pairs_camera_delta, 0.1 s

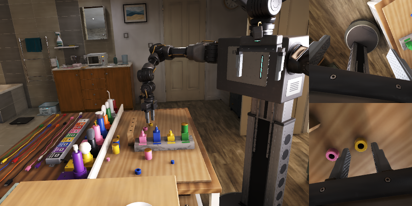R -27 106 1412, 5 95 30, 58 -28 76, 41. L 332 -92 720, 5 95 30, -72 -17 67, 110. Base. Camera 580, -5 -95 -30

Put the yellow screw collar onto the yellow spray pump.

R: position x=+1 y=+7 z=+3 rotation rx=+0.0 ry=-0.2 rz=+0.1 | L: position x=+0 y=+0 z=+0 | base forward=+0 left=+0 turn_left=+0.0
